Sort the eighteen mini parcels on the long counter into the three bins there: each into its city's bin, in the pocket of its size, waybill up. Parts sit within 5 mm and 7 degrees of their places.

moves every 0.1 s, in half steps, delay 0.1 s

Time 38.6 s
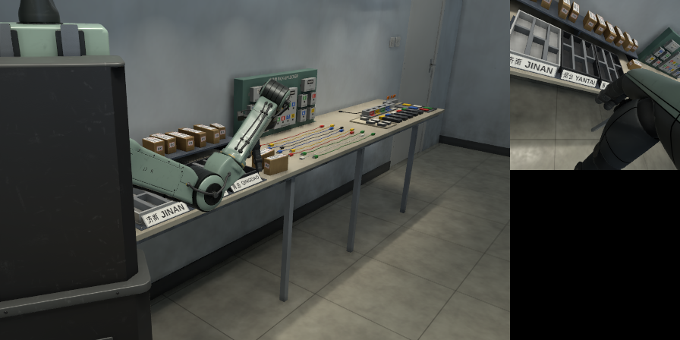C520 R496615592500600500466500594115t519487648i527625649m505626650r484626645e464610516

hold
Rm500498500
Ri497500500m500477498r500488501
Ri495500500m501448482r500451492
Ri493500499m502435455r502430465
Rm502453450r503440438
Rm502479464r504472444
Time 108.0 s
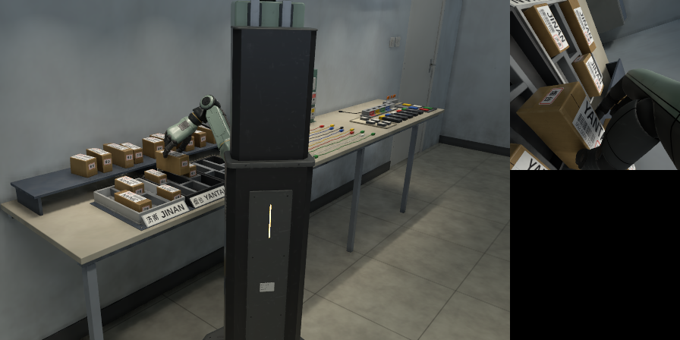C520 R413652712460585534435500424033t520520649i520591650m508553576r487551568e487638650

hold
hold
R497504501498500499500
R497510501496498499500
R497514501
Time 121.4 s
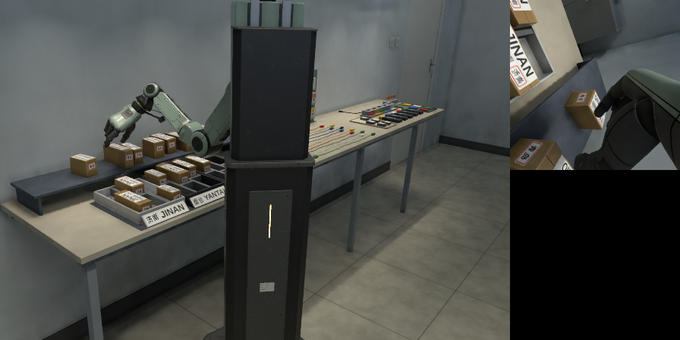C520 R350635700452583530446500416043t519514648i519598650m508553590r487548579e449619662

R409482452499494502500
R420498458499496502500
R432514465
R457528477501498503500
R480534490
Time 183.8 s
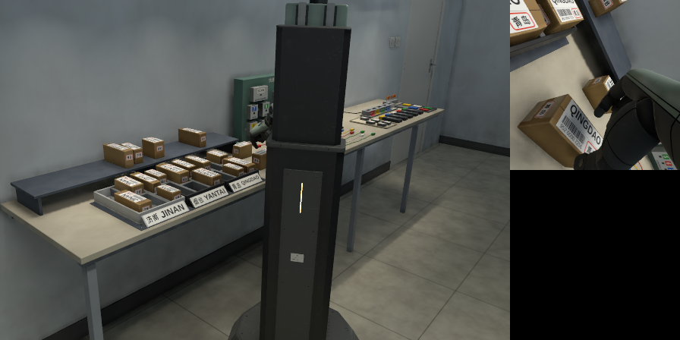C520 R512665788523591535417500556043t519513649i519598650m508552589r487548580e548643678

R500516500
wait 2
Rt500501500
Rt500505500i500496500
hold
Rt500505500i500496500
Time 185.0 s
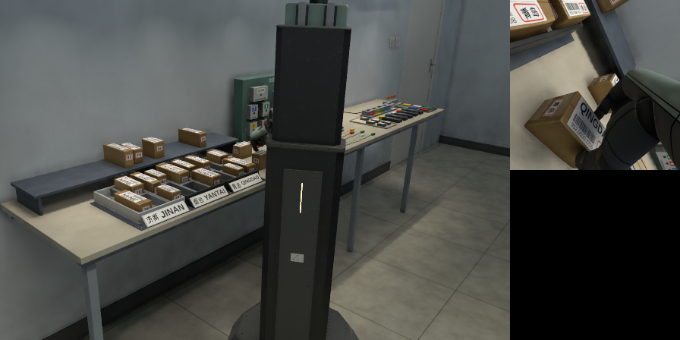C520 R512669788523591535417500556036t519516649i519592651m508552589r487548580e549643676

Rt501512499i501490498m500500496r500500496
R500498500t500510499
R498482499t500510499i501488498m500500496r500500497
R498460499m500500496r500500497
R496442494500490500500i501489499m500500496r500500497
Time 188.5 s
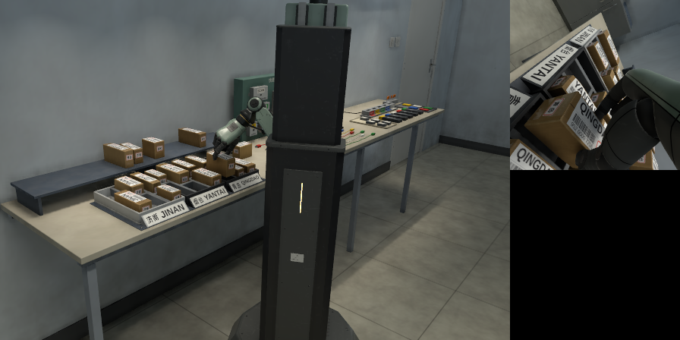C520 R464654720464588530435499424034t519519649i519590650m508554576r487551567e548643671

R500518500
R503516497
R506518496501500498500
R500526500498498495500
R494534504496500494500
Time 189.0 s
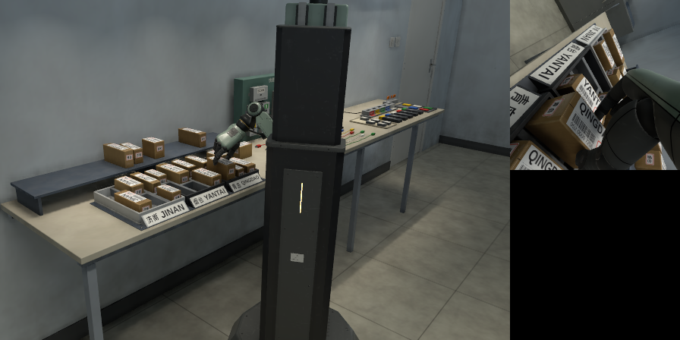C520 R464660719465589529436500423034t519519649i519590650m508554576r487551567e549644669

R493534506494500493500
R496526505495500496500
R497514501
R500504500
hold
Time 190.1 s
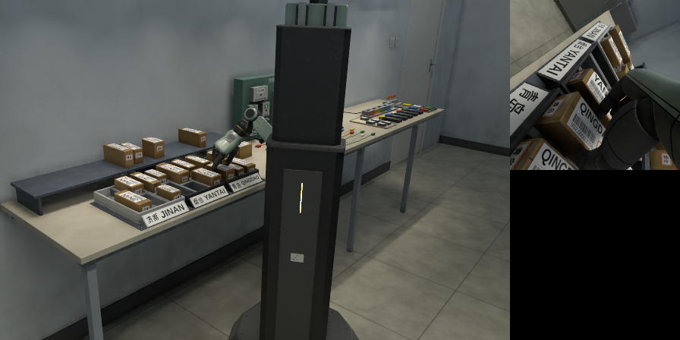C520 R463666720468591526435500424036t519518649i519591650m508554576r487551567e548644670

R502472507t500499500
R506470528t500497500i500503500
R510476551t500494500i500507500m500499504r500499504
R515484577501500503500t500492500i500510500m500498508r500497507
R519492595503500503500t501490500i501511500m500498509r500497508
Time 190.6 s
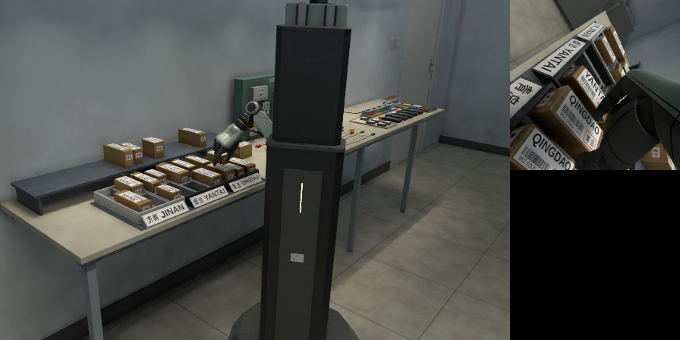C520 R464660726468591527435499424041t519514649i519595650m508554577r487551568e545643675

R522498603505500504500t501490500i501511500m500499508r500499507
R523502601505500504500t500489500i500511500m499500506r500500506
R523502601506500502500t500489500i500510500
R523500601506500502500t500489500i500510500
R522500603506502502500t500492499i500507499
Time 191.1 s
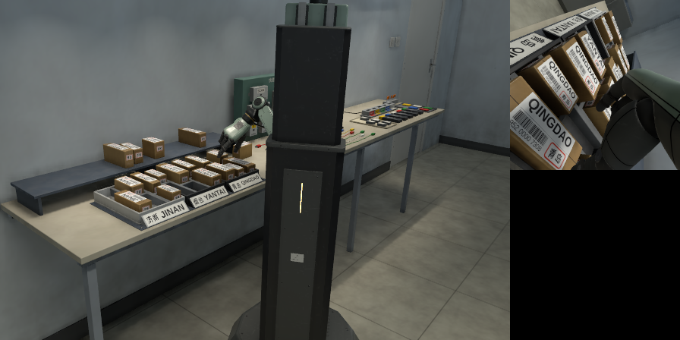C520 R470659753464589529436499423065t519498649i519613650m508552589r487548579e540640692

R520502602505502504500i500505499
R521502600505500504500t500499500
R523500601
R523500601506502502500
R521500600505502504500
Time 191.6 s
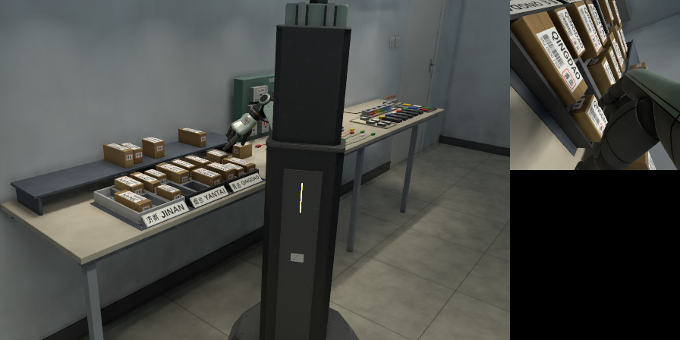C520 R477659782461586532436499423077t519490648i519622649m507552589r487548579e538632712

R521502600505500504500
R521500600506500502500
R521500594506502502500
R520500587505502504500
R516500570
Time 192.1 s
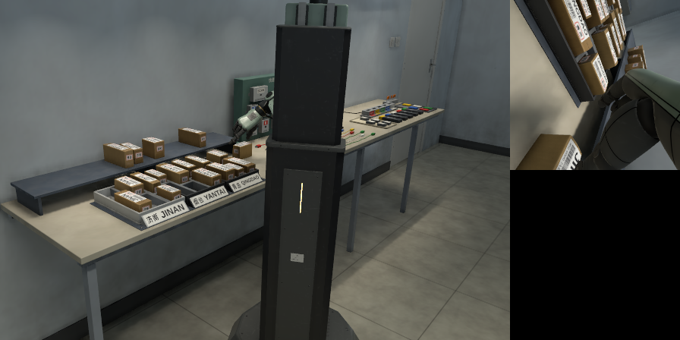C520 R483660810457584535436499423077t519490648i519622649m507552589r487548579e539618733

R510500551504500501500
R506500528
hold
hold
R497514501
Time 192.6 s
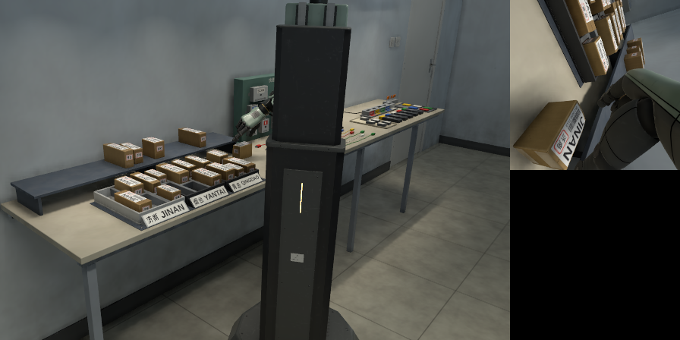C520 R486660822456582536436500423077t519490648i519622649m507552589r487548579e540608743

R499528504501502498500
R500538504
R499542502502502501500
R500536500
R501528498
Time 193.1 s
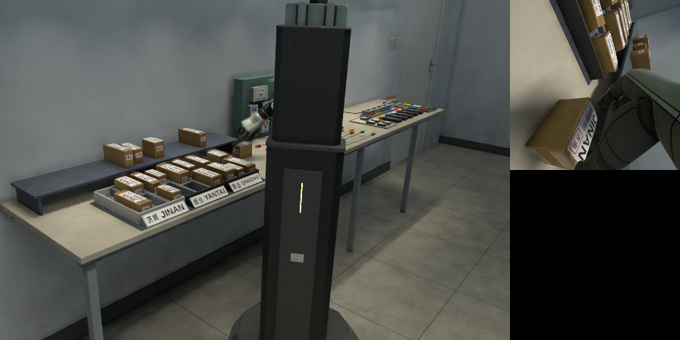C520 R486668823457582537435500424077t519490648i519622649m507552589r487548579e540607743

R500514500
hold
hold
Rt500503500i500496500
Rt500506500i500493500
Ri500493500
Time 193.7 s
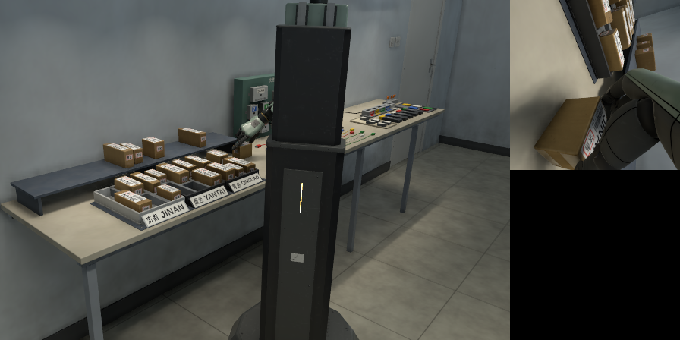C520 R486671823457582538435501424074t519492649i519619650m507552589r487548579e540607744

Rt500505500i500493500
Rt500505500i500499501
Rt500502500i500497500
Rt500505501i500493501r500500499
Rt500508501i501488501m501500497r500500497
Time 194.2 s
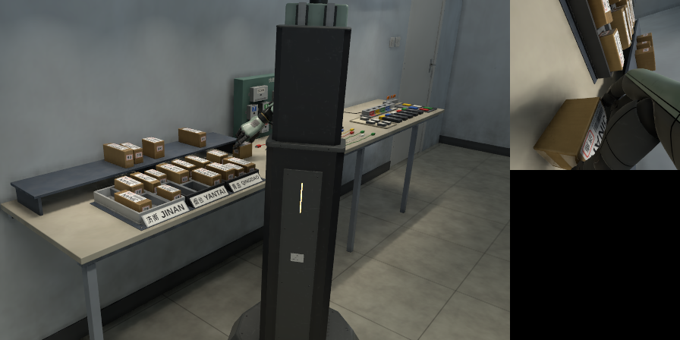C520 R486671823457582538435501424066t520497648i519614650m507552589r487548579e540607744

R503500499t500512501i501487501m501500496r500500496
R506498496
R512496492498498499500t500512501m500500496r500500497
R516496487m500500496r500500497
R518498486i500489501m500500496r500500497
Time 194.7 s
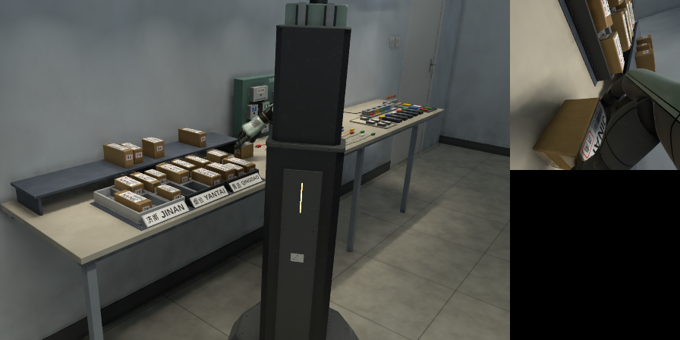C520 R487671821457582537436500423064t520498648i520611650m508552584r487548574e541608743

R516500487m500500496r500501497
R512498492m500500496r500501497
R507500494
Rm500501497r500501497
hold
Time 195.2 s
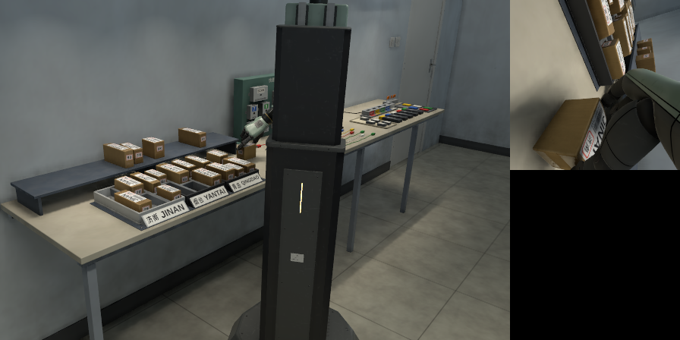C520 R491671819457582537436500424064t520498649i520611650m508552578r487549570e543612739

hold
Rm500501499r500502499
Rt499509501i500491501r500501499
R500498500t500503500i500497500r499500500
R500496500t500499500i500501500m500499501r500499501
hold
R500494500t500499500i500501500
R500480500500502500500
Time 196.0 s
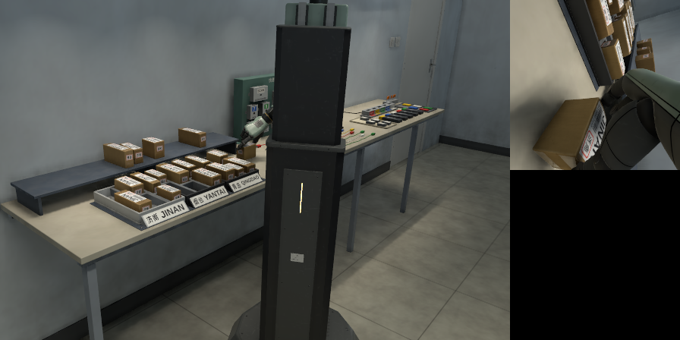C520 R490671819457582537436500423068t520496648i520613650m508553577r487551568e543612739

R500468500500504500500t500497500i500503500
R499474497501516498500t500494500i500507500m500500504r500499503
R497486497499528497500t500495500m500500507r500499506
R497492497496534499500t500499500m500500507r500498508
R496492499496536499500m500500507r500499507
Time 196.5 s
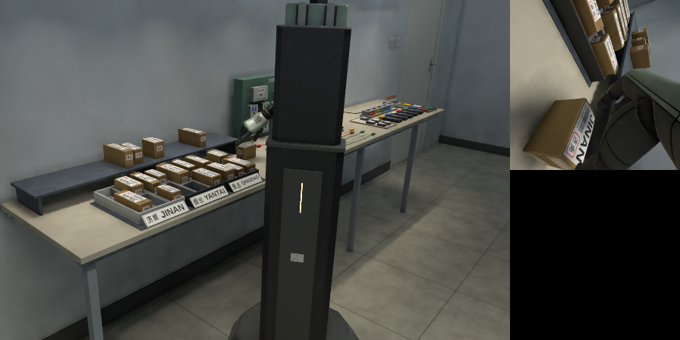C520 R490665819462583541427501432077t520491648i520620649m508553580r487550571e543617734

R496494499496536499500i500499500m500499506r500499505
R497494497498534499500
R497494497498532499500
R496494499498530499500r500500501
R497494501498532499500m500501501
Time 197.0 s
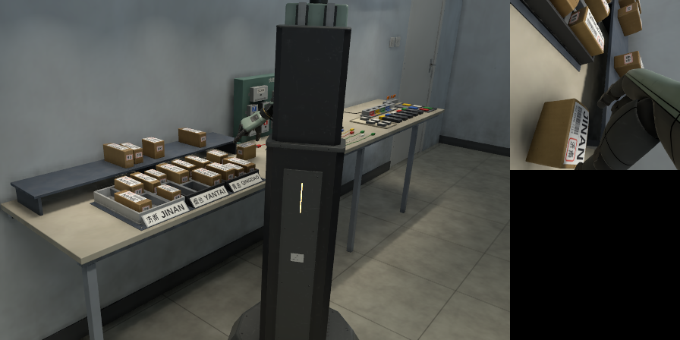C520 R490663818479585548409500460075t520492648i520620650m508552589r487548579e542625724

R497496501498534499500
R496494500498534499500
R494494500496534499500
R496494500496536500500
R496494500497536501500
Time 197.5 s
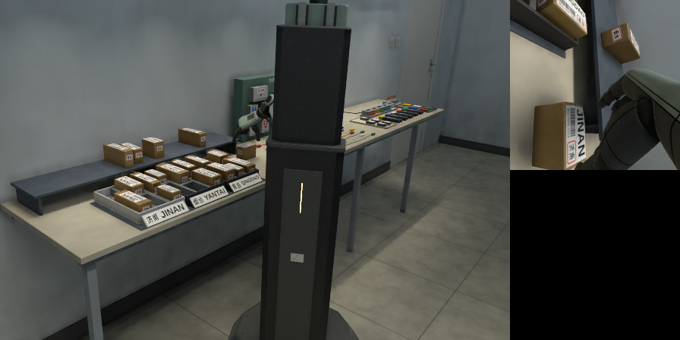C520 R490662819496587550400500491075t520492648i520620649m508553590r487548580e540630716

R496492500498536499500
R494494500496536500500
R496494500497534501500
R497494501498532499500
R497496501497528501500
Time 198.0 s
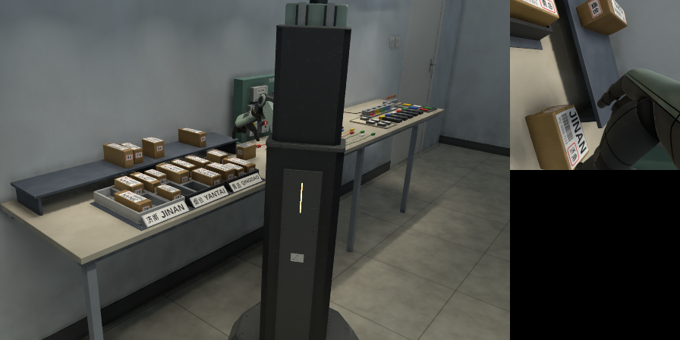C520 R489660819512588545403500525075t520492648i520620649m508553590r487548580e538632711

R497496501499524502500
R497496501498522499500
R497496501498522499500
R497496501497520501500
R497496501499518502500
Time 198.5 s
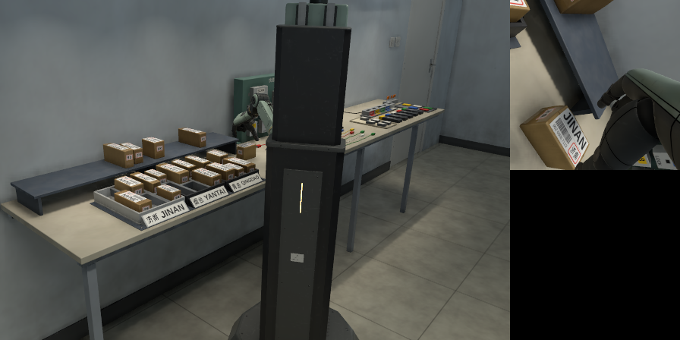C520 R489659819522589539412500548075t520492648i520620649m508553590r487548580e535632710

R499498502500514500500
R500500500500510500500
R500500500499510502500
R498500499499510502500
R498504499498510499500
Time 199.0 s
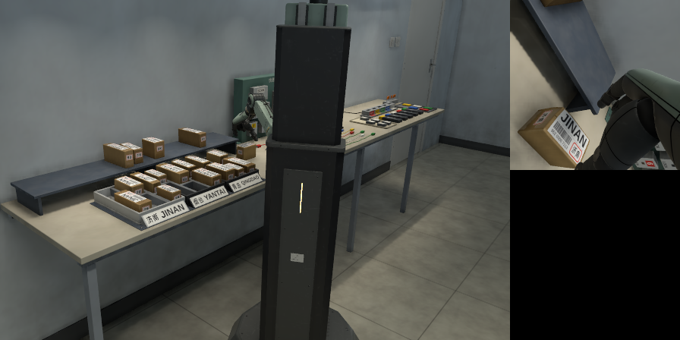C520 R489659819526590535420500560075t520492648i520620649m508553590r487548580e533632710

R497506501498510499500
R499504502
hold
hold
hold
Rt500503500i500496500
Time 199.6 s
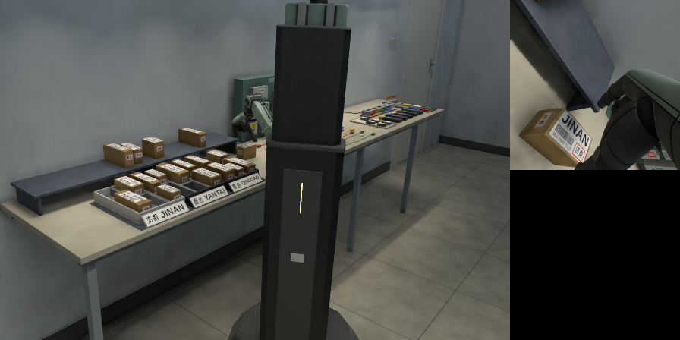C520 R489659819528590532424500565075t520492648i520620649m508553590r487548580e532632710

Rt500507500i500493500
Rt500510500i500490500
Rt500511500i500490500
Rt500511500i500490500
Rt500507500
Rt500506500i500493500
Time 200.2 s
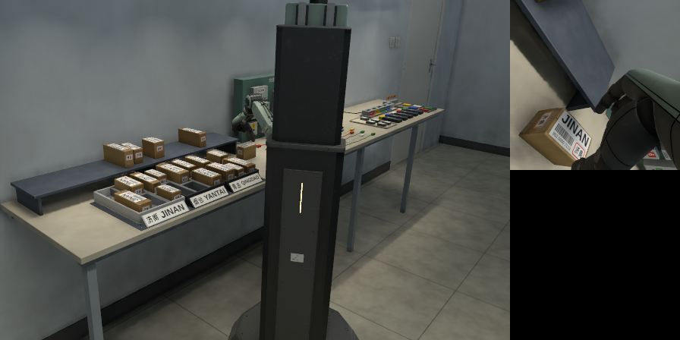C520 R489659819528590532424500565052t520507648i520604650m508553590r487548580e532632710

Rt500505500
Rt500502500i500498500
Rt500506500i500494500m500500498r500500499
Rt500502500i500499500m499500500r500501500
Rr500501500
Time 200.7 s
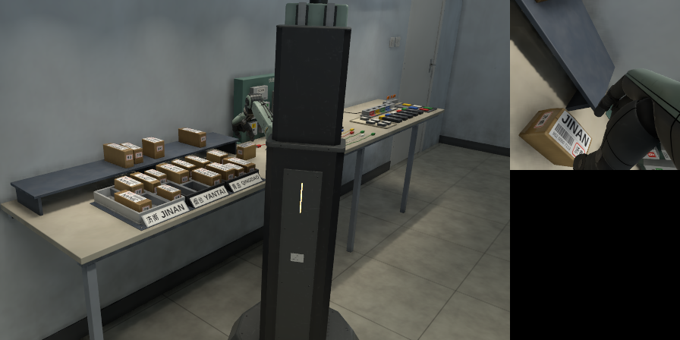C520 R489659819528590532424500565042t520514648i520597650m508553589r487548579e532632710

Rm500500501r500500501
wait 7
R503502499
R504514500
R506526500500502500500
R506534500
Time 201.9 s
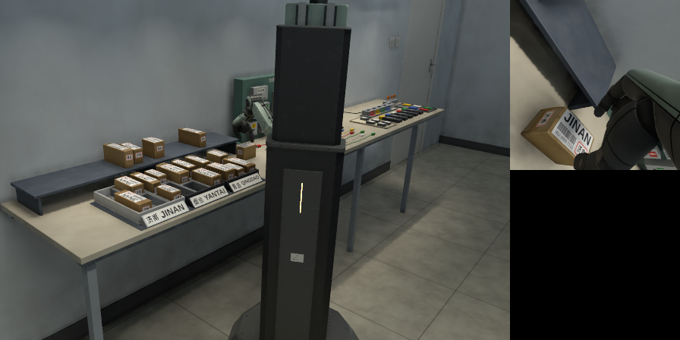C520 R489662819528590532424500565042t520514648i520598650m508553590r487548580e533632709

R504538500
R503534499501500503500
R501526498
R500512500500500500500
hold
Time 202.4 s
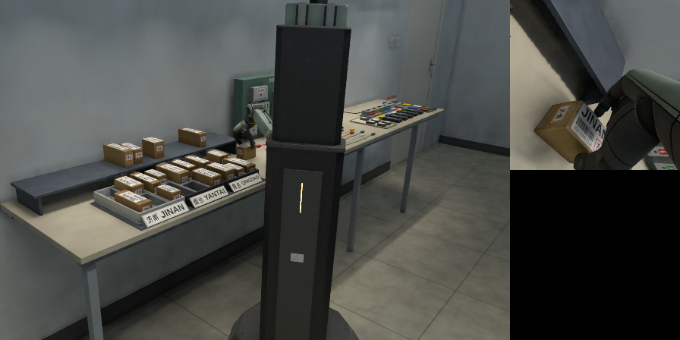C520 R490670819527591532424500565042t520514648i520598650m508553590r487548580e534633707

hold
hold
R501500498t500504500i500496500
Rt500505500i500495500
R500500500t500505500i500495500
Rt500504500i500495500
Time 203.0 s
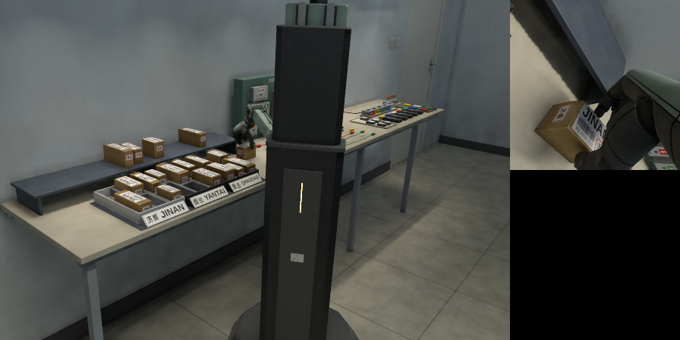C520 R490670819527591532424500565037t520517648i520595650m508553590r487548580e534633707

Rt500504500i500501500
Rt500501500i500499500r500500499
Rt500505500i500495500m500500498r500500498
Rt500508499i501489499m500499496r500500496
R500488500t500509499
R500468500t500510499i501489499m500500496r500500496
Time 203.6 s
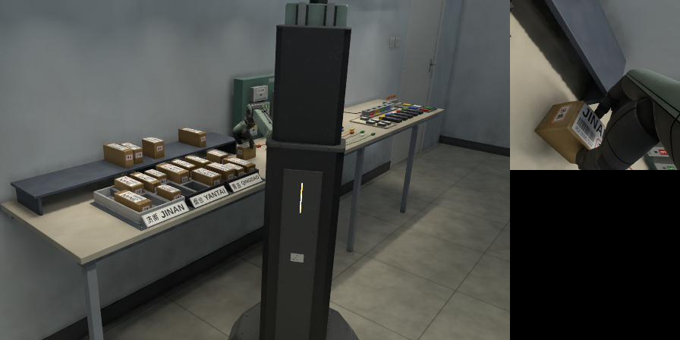C520 R490670819527591532424500565034t520520649i519593650m508553588r487548578e534633707

R497442497m500500496r500500497
R493418491t501510499m500500496r500500497
R483414478500498500500t501511499m500500496r500500497
R467428459500492500500
R452450441498486499500m500500496r500501497
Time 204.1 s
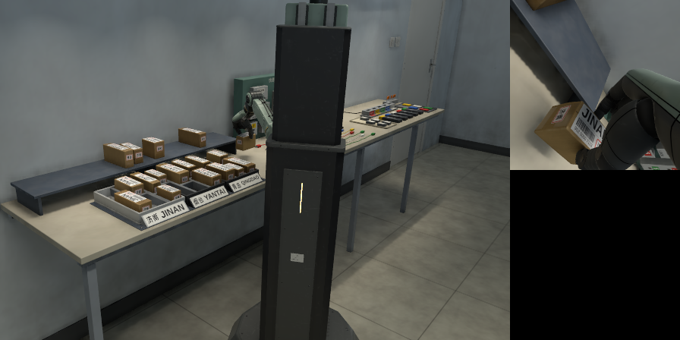C520 R488654817527591533424499565033t520520649i519591650m508552581r487549573e532632709

R441470426498480499500
R436486417498476499500m500501497r500501497
R433494414497476501500
R432496416497476501500m500501498r500501498
R434498416497476501500
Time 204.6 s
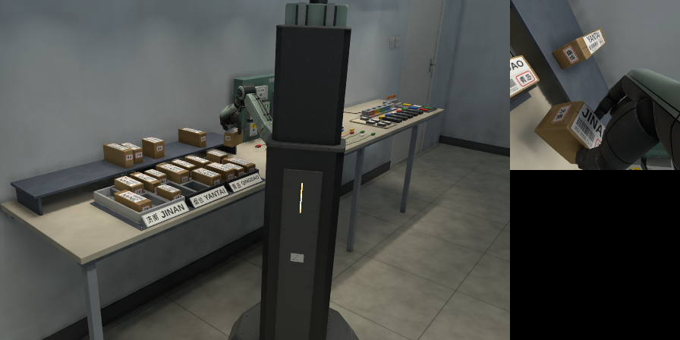C520 R472646797520591537413499549033t520520649i519592650m508553577r487550569e529634702

R434496416497476501500m500501499r499502499
R435498414497476501500
R432496416497476501500
R433496418497476501500
R435496419497476501500
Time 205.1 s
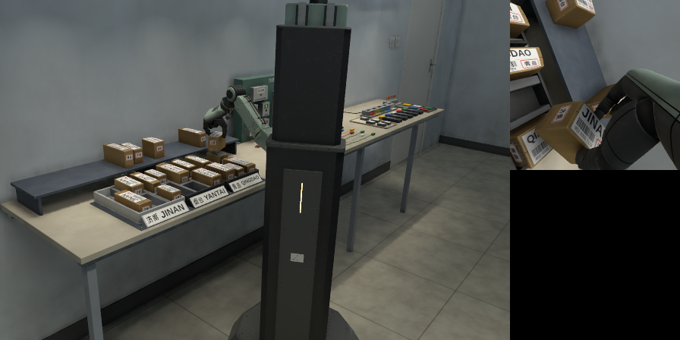C520 R453645774511591540404500529034t520520649i519592650m508554575r486552567e526636694

R434496416497476501500
R434496416498474499500
R436496417498474499500
R435494419497476501500
R435494419497476501500
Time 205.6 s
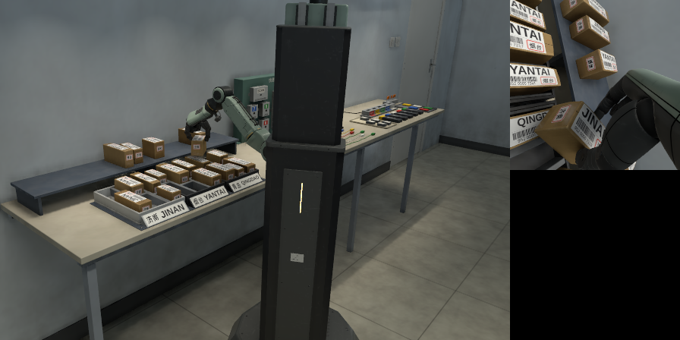C520 R434644752502592540400500505034t520520649i519592650m508554575r486552567e521636689

R435496419497476501500
R435496419497476501500
R435494419497476501500
R433494418497476501500
R435494419497476501500
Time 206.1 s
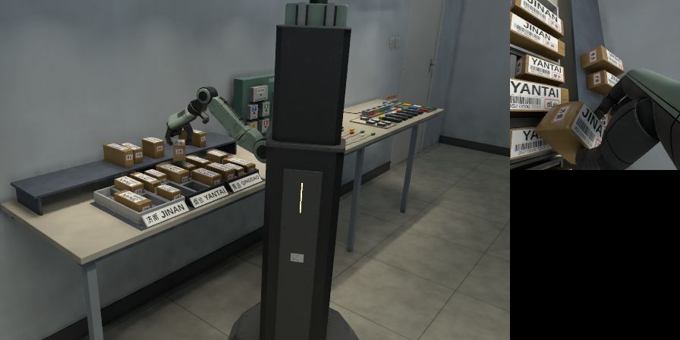C520 R413642727492592538402500480034t520520649i519592650m508554575r486552567e510633685

R435494419497476501500
R435494419497476501500
R435494419498476499500
R437496420498476499500
R435494419497476501500
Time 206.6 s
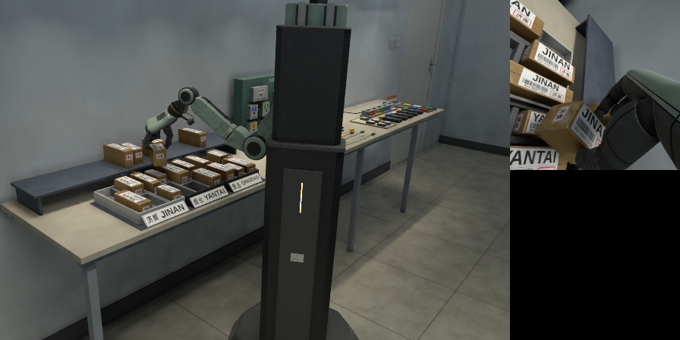C520 R394641704485593534409501458034t520520649i519592650m508554575r486552567e499628680

R435494419497476501500t499510499
R434494421497476501500
R434494421497476501500
R434494421497476501500
R435498419497476501500
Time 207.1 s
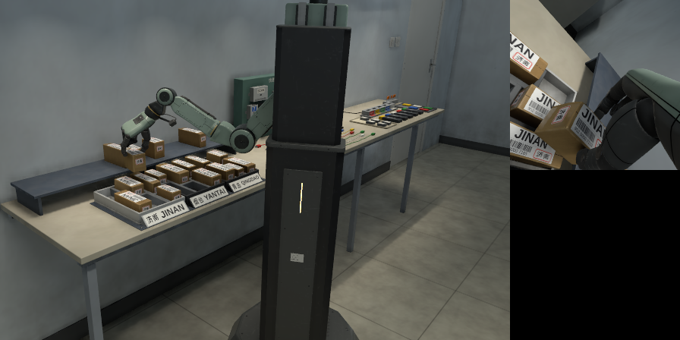C520 R377640684479593529420501441034t519520649i519592650m508554575r486552567e487620676

R436508422497476501500
R444524433499478502500
R459546452499482502500
R475556471497488501500
R490552487497494501500
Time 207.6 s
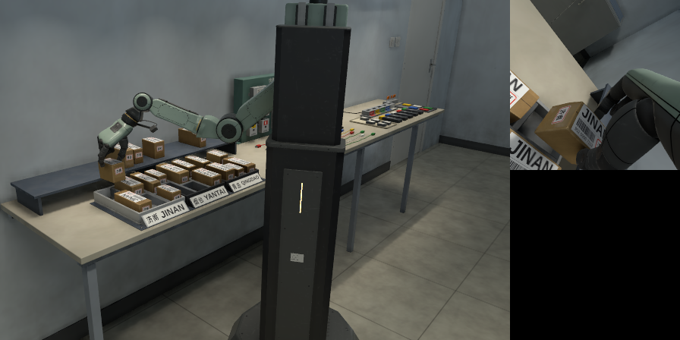C520 R360646664474594524434501425034t519520649i519592650m508554575r486552567e475609671

R498536499
R501516503
hold
Rt501510499
hold
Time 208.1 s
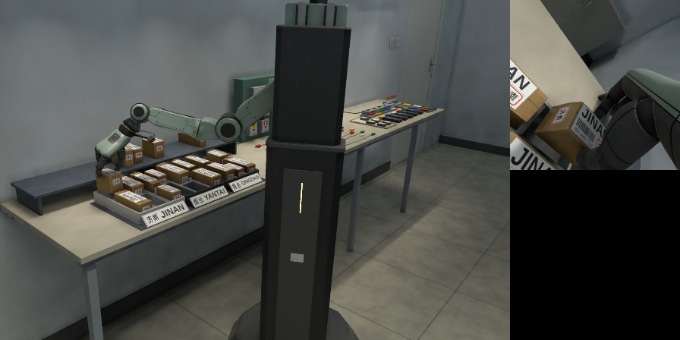C520 R359654662473594522436500423034t519520649i519592650m508554575r486552567e475609671

hold
R501504503498500499500
R503512503497500497500
R501516503
R499516502
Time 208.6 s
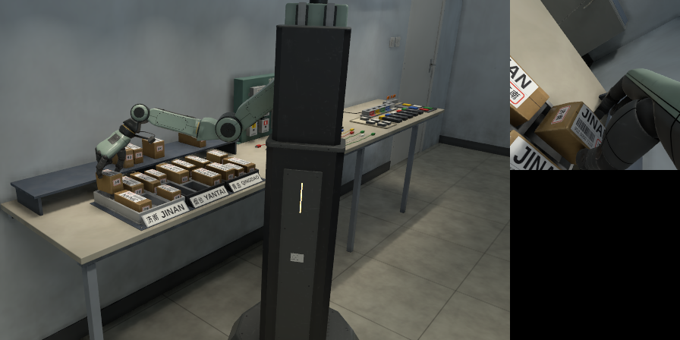C520 R359656663475594521436500423034t519520649i519592650m508554575r486552567e475609672

R497516501
R497516503
R502526501504502506500
R507534494507500509500
R510536491508500507500
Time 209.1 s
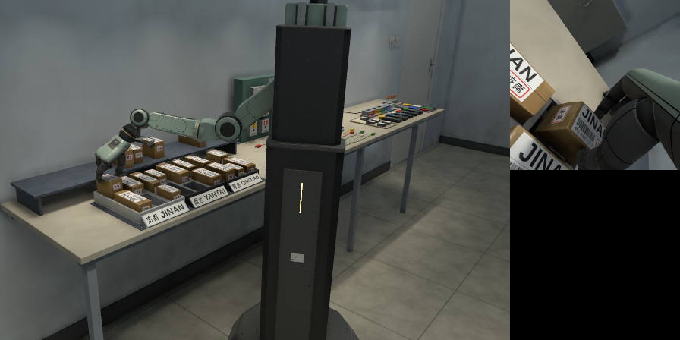C520 R359663663473593523435500424034t519520649i519592650m508554575r486552567e477611671

R507526494506500507500
R505518498
hold
hold
R502500501
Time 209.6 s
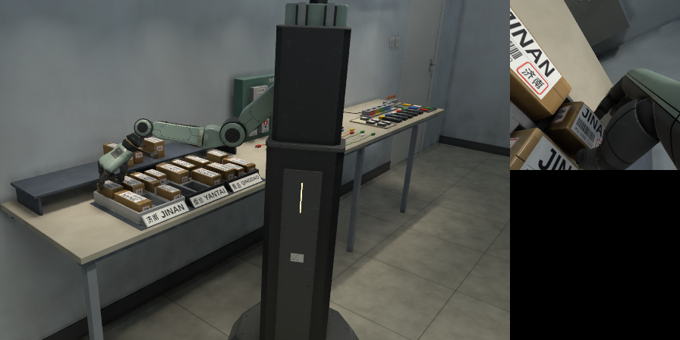C520 R360668662469592526436500424034t519520649i519592650m508554575r486552567e479613670

Rt501508499i501492499
Rt500503500i500497500
R502498501t500499500i500501500
hold
R500494500t500498500
R501480503i501500500
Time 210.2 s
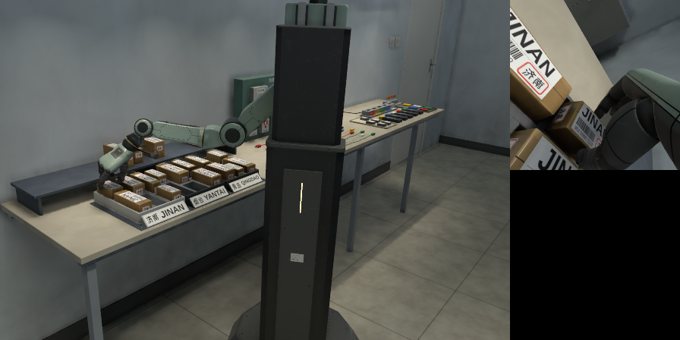C520 R360667662469592526436500424036t519520649i519594650m508554575r486552567e479613670

R501462509t500496500i500502500
R497446529503500503500t500496500i500503500
R493436555504500506500t500497500m500499505r500498504
R492440576504500506500t500499500i500501500m500499507r500499506
R489446588506498507500i500499500m500500507r501499506
